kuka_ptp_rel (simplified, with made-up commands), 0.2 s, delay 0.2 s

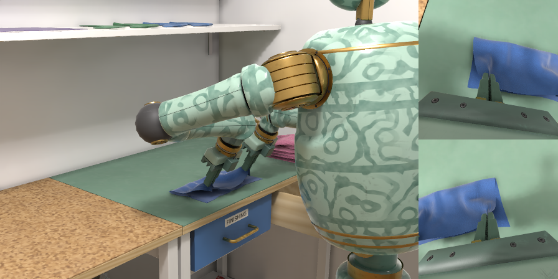R joints 52 21 -64 108 59 -109 91, 505 -51 849, 49 9 -87, 19 -98 0, 2. L joints 76 34 -96 119 69 -107 134, 466 130 848, 48 9 -87, 18 -98 0, 2. Torso joints 304. Base. Camera -604 985 1312, 76 -61 -24, -62 -78 0

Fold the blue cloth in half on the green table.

R: PTP_REL {A1 -0.38, A2 0.11, A3 -0.26, A4 -0.55, A5 -0.97, A6 1.20, A7 -0.62}
R: GRIP(2.3)
L: PTP_REL {A1 -0.74, A2 0.16, A3 -0.19, A4 -0.33, A5 -1.33, A6 0.76, A7 -0.08}
L: GRIP(4.1)
